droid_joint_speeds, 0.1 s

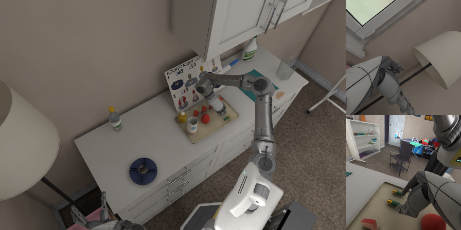R joints 104 79 -125 83 -61 106 35, 460 -497 66, -11 -36 -93, -96 29 0, 17, tips 15 27 134, 17 73 135, 7 47 80, -11 44 71. L joints 14 126 -33 143 -15 -65 -135, 545 405 320, 94 -35 5, -34 -94 -3, 104, tips 9 10 133, 25 -112 135, 7 -113 135, -11 -113 131. Torso joints 559. Base. Camera 139 393 1333, 35 -43 -83, -76 -65 2

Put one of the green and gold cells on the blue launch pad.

[-0.04, 0.01, 0.00, 0.02, -0.04, -0.04, -0.04, 0.84, 0.000, 0.000, 0.000, 0.000, 0.000, 0.000, 0.000, 0.000, 0.000, 0.000, 0.000, 0.000, 0.00, 0.00, 0.01, 0.00, 0.00, 0.00, 0.00, 0.00, 0.000, 0.000, 0.000, 0.000, 0.000, 0.000, 0.000, 0.000, 0.000, 0.000, 0.000, 0.000, -0.001, 0.000, 0.000, 0.00]
